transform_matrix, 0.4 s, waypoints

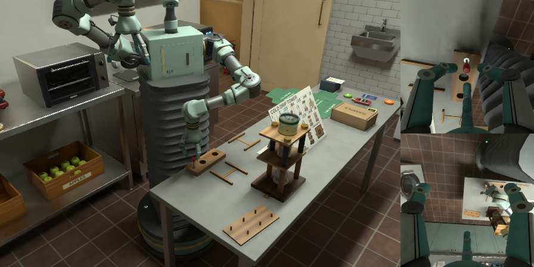R 364 -269 606, 0 0 -100, 0 100 0, 142, tips 0 -82 147, 71 41 147, -71 41 147. L 366 -30 101, 0 0 -100, -43 -90 0, 44, tips 0 30 146, 26 -15 146, -26 -15 147. Base. Camera 1613 -507 1001, -80 33 -51, 38 92 -1
right matrix: -1.000 -0.001 -0.001 0.364 -0.001 1.000 0.003 -0.269 0.001 0.003 -1.000 0.606; gripper: 0.142; thumb: 0.000 -0.082 0.147; index: 0.071 0.041 0.147; middle: -0.071 0.041 0.147
left matrix: 0.902 -0.431 -0.003 0.366 -0.431 -0.902 0.004 -0.030 -0.005 -0.002 -1.000 0.101; gripper: 0.044; thumb: 0.000 0.030 0.146; index: 0.026 -0.015 0.146; middle: -0.026 -0.015 0.147
base: 0.000 0.000 0.000

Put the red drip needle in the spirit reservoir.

left matrix: 0.902 -0.432 -0.003 0.367 -0.432 -0.902 0.003 -0.029 -0.004 -0.002 -1.000 0.101; index: 0.026 -0.015 0.147
